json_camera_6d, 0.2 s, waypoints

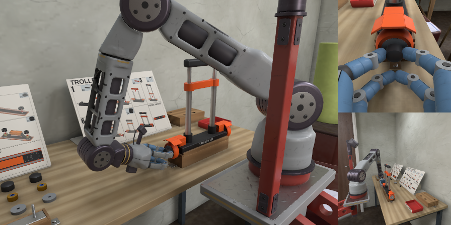R -17 146 847, 69 17 70, 67 21 -71, 19, tips 18 -18 146, 18 18 146, -18 6 143, -18 -6 143. Base. Camera 426, 0 -96 -28
{"arm": {"position": [-0.017, 0.146, 0.847], "rotation": [0.271, -0.962, -0.034, 0.670, 0.214, -0.711], "gripper": 0.019, "thumb": [0.018, -0.018, 0.146], "index": [0.018, 0.018, 0.146], "middle": [-0.018, 0.006, 0.143], "ring": [-0.018, -0.006, 0.143]}, "base": [0.000, 0.000, 0.000]}

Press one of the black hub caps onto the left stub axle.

{"arm": {"position": [-0.017, 0.147, 0.847], "rotation": [0.274, -0.961, -0.035, 0.663, 0.215, -0.717], "gripper": 0.019, "thumb": [0.018, -0.017, 0.146], "index": [0.018, 0.018, 0.145], "middle": [-0.018, 0.006, 0.142], "ring": [-0.018, -0.006, 0.142]}, "base": [0.000, 0.000, -0.001]}
